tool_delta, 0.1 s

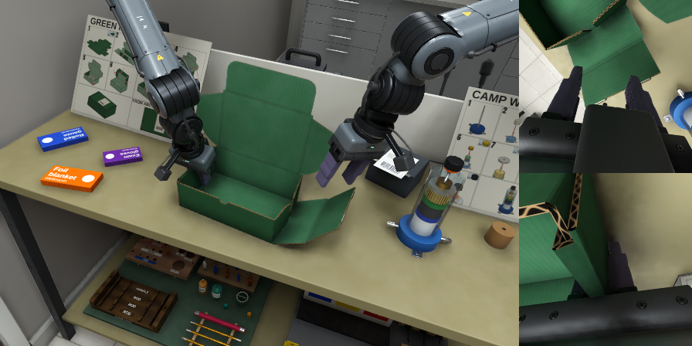R -96 577 709, 15 94 32, -91 0 42, 14. L 190 432 562, -22 97 13, 90 16 40, 56. Base. Camera 599, 5 61 79, 100 -8 0

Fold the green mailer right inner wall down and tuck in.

R498499512500498500497 L477528498503512535500 B500500500
